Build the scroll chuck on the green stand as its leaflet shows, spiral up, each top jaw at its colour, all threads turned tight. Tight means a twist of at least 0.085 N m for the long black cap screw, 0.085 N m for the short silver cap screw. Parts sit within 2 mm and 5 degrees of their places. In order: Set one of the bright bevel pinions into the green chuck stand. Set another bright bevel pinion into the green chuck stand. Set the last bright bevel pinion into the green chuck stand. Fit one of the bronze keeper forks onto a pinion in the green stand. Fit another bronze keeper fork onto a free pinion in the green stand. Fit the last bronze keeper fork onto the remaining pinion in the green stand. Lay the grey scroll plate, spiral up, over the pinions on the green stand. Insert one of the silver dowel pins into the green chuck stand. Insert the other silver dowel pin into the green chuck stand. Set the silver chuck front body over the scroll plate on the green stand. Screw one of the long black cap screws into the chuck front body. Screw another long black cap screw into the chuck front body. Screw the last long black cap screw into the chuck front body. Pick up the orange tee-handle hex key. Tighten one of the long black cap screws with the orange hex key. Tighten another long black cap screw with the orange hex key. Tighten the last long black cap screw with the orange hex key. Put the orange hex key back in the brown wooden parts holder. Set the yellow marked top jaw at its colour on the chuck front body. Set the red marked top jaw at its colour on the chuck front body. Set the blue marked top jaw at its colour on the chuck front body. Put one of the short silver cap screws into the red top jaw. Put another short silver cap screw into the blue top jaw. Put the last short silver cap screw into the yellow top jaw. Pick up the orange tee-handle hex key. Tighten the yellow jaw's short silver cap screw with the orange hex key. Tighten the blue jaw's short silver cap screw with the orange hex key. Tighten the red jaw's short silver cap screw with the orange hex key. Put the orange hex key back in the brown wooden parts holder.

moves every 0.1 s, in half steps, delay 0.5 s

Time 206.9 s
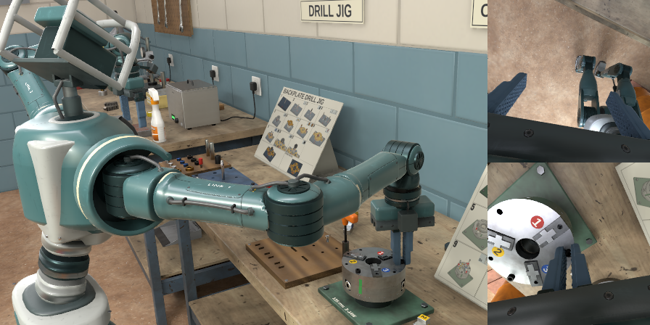C518 R566636482501600499598499479009e510581432 L415583612501600500554500416110e340537616

R498500504503500500510
R498500504503500500506
R498500501500500500500
hold
R500500500500474500500
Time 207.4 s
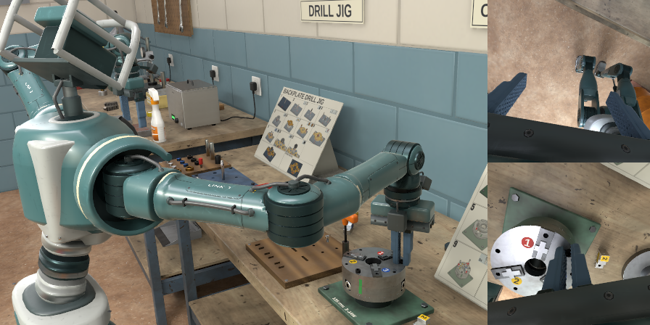C518 R566636482500600499585499447009e510581432 L415583613501600500554500416110e340537616

R500500500500426500500
R500502500499390498500
R500502500499376498500e499496498
R500500500499374498500
R502500499499374498500
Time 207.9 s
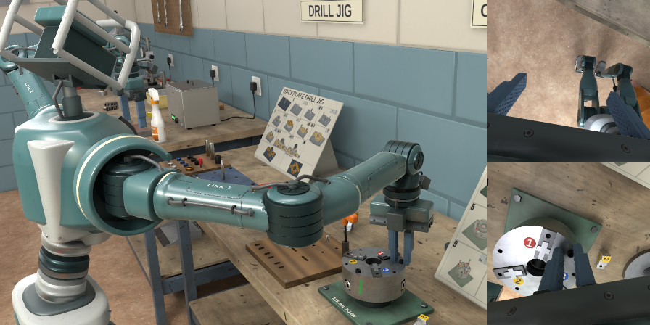C518 R565636483500600500586500449015e510581432 L415583613501600500554500416110e340537616

R500500500499374498500
R500500500499374498500
R500500500499374498500
R500500500499374498500e499496498
R500500500499374498500
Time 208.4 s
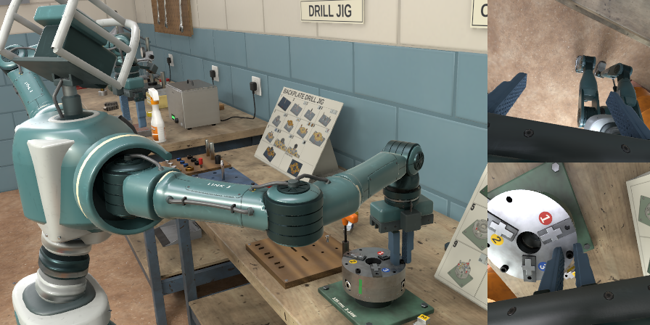C518 R565636483500600500590500544015e510581432 L415583613501600500554500416110e340536616

R501500502499374498500
R501500502499376498500
R501500502499374498500
R500500500499374498500
R500500500499374498500e498496497
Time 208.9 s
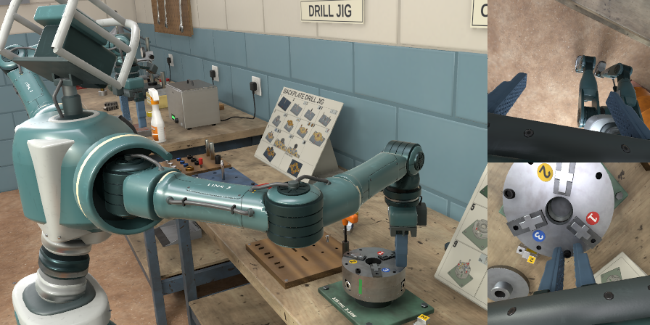C518 R565636482500600500499500600015e510581432 L415583613501600500554500416110e340536616

R500500500499374498500
R500500500500374500500
R500500500500376500500
R500500500499376498500
R500500500499374498500
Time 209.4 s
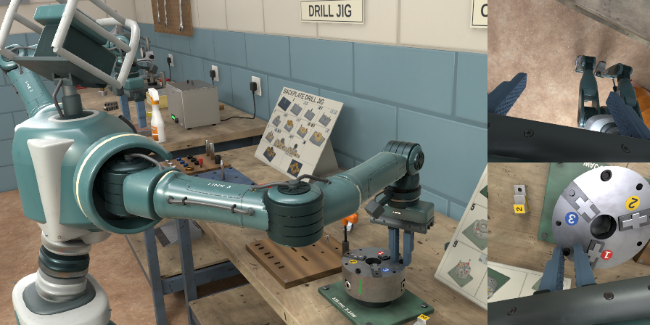C518 R565636483500600500410500543015e510581432 L415583613501600500554500416110e340536616

R500500500499374498500e502492499
R500500500499374498500
R500500500499374498500
R500500500499374498500
R500500500499376498500
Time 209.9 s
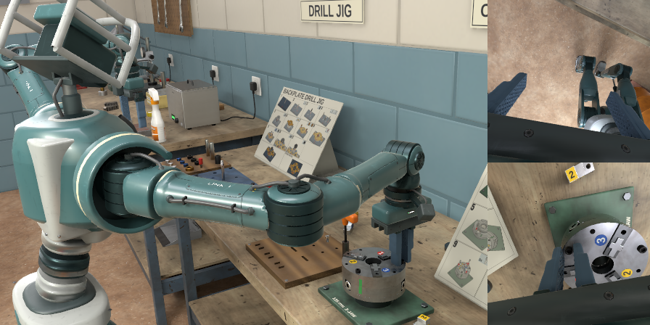C518 R565636483500600500422500438015e510581432 L415583613501600500554500416110e340536616

R501500502499402498500
R501500502500448500500
R501500502500484500500
hold
hold
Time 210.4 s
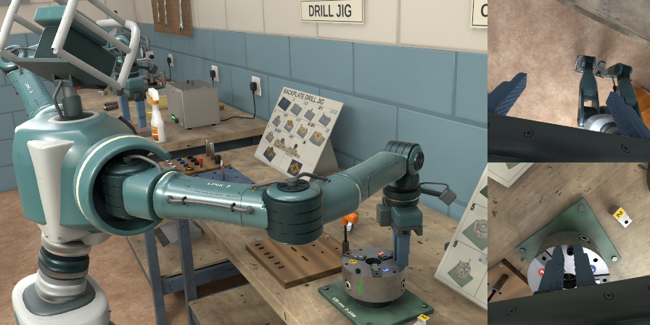C518 R565636482500600500522500402015e510581432 L415583613501600500554500416110e340536616

hold
R498500501500500500485
hold
hold
hold
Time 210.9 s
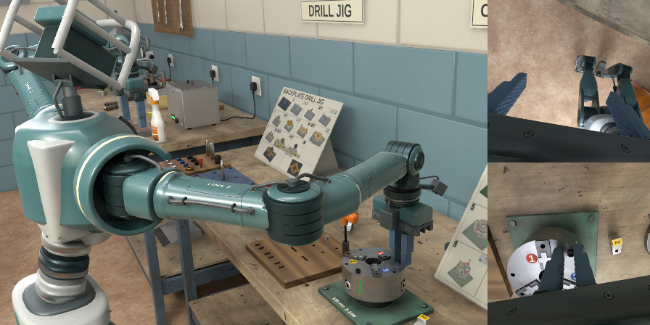C518 R565636482500600500554500416015e510581432 L415583613501600500554500416110e340536616

R496500505501508502500
R496500505501550502500
R496500505501596502500
R496500505504620502500
R496500505504626502500e499496498
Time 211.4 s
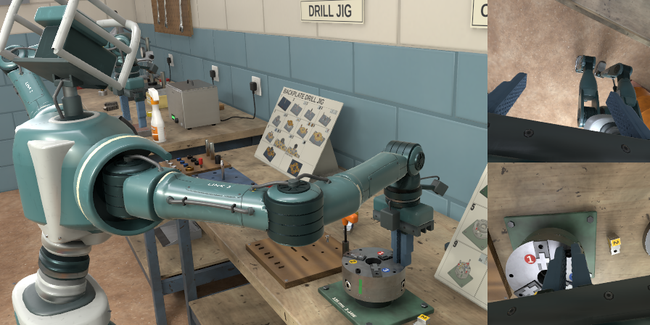C518 R566636482501600500553499415009e510581432 L415583612501600500554500416110e340537616

R496500505504626502500
R496500505502626503500
R497500507504626502500
R497500507503626500500
R497500507503626500500
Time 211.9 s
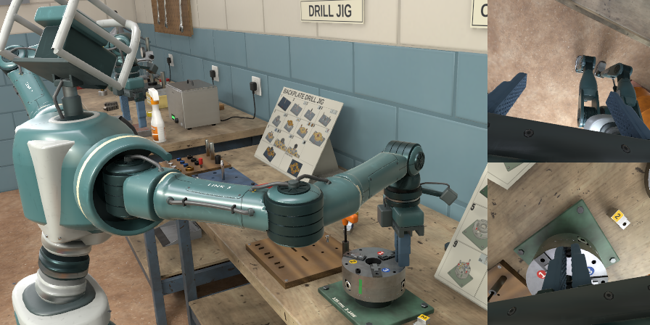C518 R566636482501600500478500402009e510581432 L415583612501600500554500416110e340536616

R497500507503626500500e502494499
R497500507503628500500
R497500507503628500500
R499500508503626500500
R499500508503626500500
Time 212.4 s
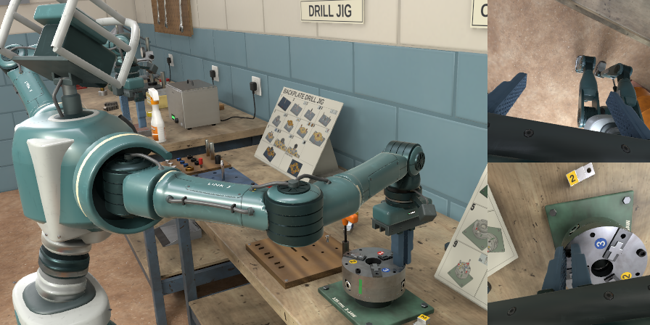C518 R566636482500600499403500477009e510581432 L415583612501600500554500416110e340536616

R500500507504626499500
R500500507504626499500
R499500506503626500500
R499500506503628500500
R499500506503628500500e499496498
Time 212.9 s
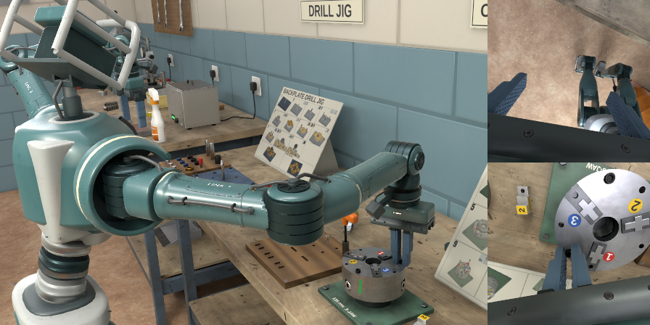C518 R565636482500600499437501577009e510581432 L415583612501600500554500416110e340537616

R499500506503628500500
R499500506504626502500
R499500506504626502500
R499500506503626500500
R499500506503626500500
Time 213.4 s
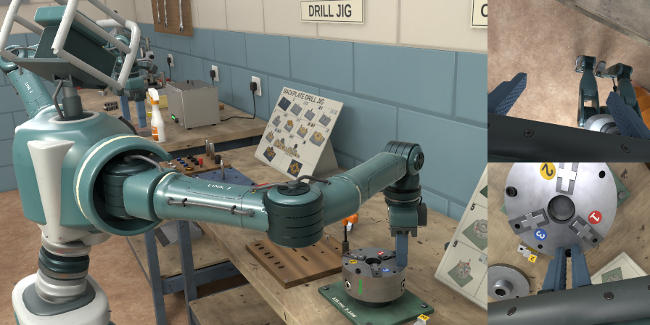C518 R565636482500600499542501591009e510581432 L415583612501600500554500416110e340536616

R499500506503626500500e499498498
R498500504503618500500
R498500504503578500500
R498500504503532500500
hold
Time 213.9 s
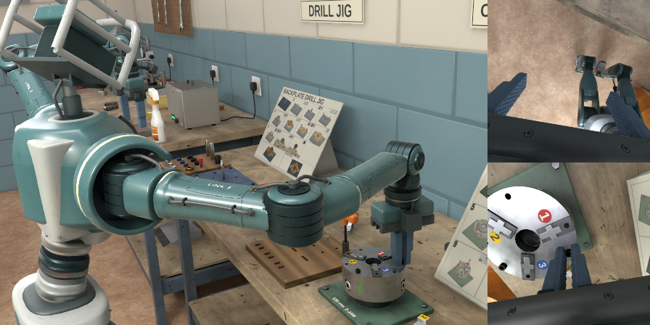C518 R566636482500600499600500502009e510582432 L415583613501600500554500416110e340536616

hold
R498500504500500500510
R498500504500500500507
hold
R500502500
